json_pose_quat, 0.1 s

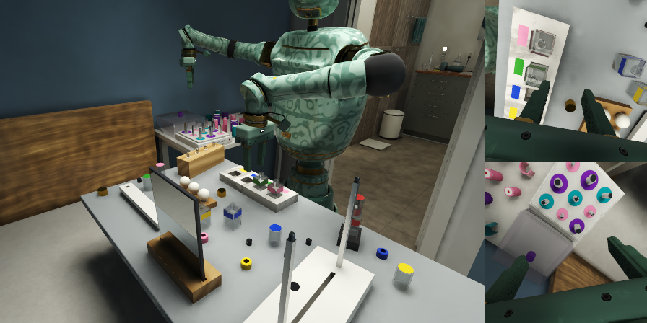R 377 -465 1055, -1 0 -100, 42 91 0, 110. L 448 233 933, 0 0 -100, 96 27 1, 45. Base. Camera 854 868 1275, -46 -79 -41, -87 49 2
{"right": {"position": [0.377, -0.465, 1.055], "rotation": [0.005, -0.216, -0.976, -0.001], "gripper": 0.110}, "left": {"position": [0.448, 0.233, 0.933], "rotation": [0.001, 0.603, 0.798, 0.002], "gripper": 0.045}, "base": [0.000, 0.000, 0.000]}

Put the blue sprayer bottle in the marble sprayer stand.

{"right": {"position": [0.377, -0.465, 1.056]}, "left": {"position": [0.490, 0.260, 0.938], "rotation": [0.001, 0.587, 0.810, 0.002]}}
